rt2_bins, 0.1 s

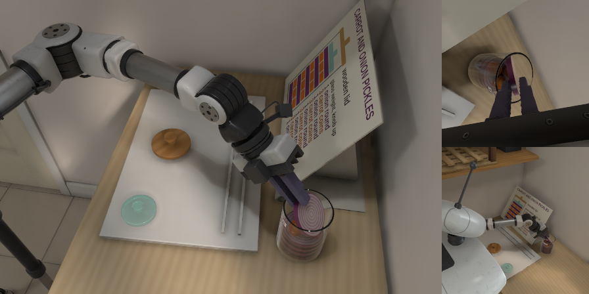R 836 148 140, 65 -27 -71, 66 -28 70, 15. Base. Camera 765 -260 717, -11 66 -75, 99 15 -1

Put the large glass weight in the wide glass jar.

0 132 127 132 135 148 129 221 128 128 128
